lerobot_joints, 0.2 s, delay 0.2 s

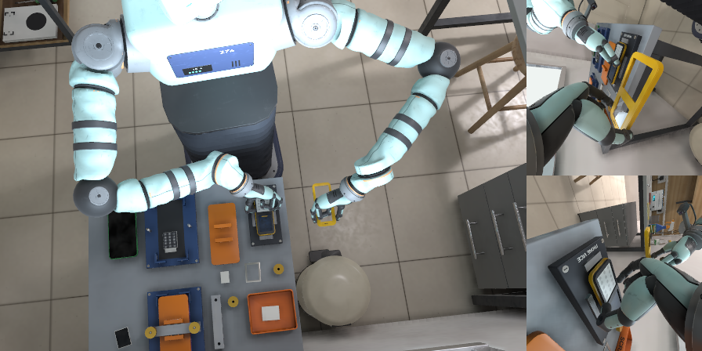R joints 83 31 -97 114 32 -61 51, 419 61 28, 56 -6 -82, 8 100 -2, 27, tips 13 13 91, 13 67 92, 5 38 52. L joints 45 76 -52 115 102 -40 -56, 474 216 74, 49 -4 -87, 7 100 0, 28, tips 13 -12 104, 13 -68 105, 5 -38 52. Torso joints 232. Camera 621 18 1179, -25 5 -97, 18 98 0
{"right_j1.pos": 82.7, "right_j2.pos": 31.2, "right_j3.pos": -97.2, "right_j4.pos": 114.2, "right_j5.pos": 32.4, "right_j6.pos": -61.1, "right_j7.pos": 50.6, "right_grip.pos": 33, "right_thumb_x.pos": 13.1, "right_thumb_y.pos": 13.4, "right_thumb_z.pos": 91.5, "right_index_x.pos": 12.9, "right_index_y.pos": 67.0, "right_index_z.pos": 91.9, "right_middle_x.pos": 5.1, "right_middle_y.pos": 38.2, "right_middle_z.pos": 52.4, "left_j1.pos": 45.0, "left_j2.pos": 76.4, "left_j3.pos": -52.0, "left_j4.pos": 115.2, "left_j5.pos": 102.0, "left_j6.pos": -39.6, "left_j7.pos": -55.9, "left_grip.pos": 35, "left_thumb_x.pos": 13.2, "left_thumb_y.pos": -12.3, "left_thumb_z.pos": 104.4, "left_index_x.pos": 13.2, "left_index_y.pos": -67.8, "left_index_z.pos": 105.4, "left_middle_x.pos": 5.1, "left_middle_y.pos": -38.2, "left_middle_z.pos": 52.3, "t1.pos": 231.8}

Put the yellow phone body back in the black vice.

{"right_j1.pos": 82.6, "right_j2.pos": 31.2, "right_j3.pos": -97.6, "right_j4.pos": 114.1, "right_j5.pos": 31.7, "right_j6.pos": -60.9, "right_j7.pos": 51.0, "right_grip.pos": 14, "right_thumb_x.pos": 13.9, "right_thumb_y.pos": 26.6, "right_thumb_z.pos": 87.4, "right_index_x.pos": 15.9, "right_index_y.pos": 52.0, "right_index_z.pos": 86.0, "right_middle_x.pos": 5.1, "right_middle_y.pos": 38.2, "right_middle_z.pos": 52.4, "left_j1.pos": 45.0, "left_j2.pos": 76.5, "left_j3.pos": -51.9, "left_j4.pos": 115.3, "left_j5.pos": 102.0, "left_j6.pos": -39.6, "left_j7.pos": -55.8, "left_grip.pos": 17, "left_thumb_x.pos": 14.3, "left_thumb_y.pos": -34.3, "left_thumb_z.pos": 99.4, "left_index_x.pos": 15.1, "left_index_y.pos": -45.4, "left_index_z.pos": 101.1, "left_middle_x.pos": 5.1, "left_middle_y.pos": -38.0, "left_middle_z.pos": 51.7, "t1.pos": 231.3}
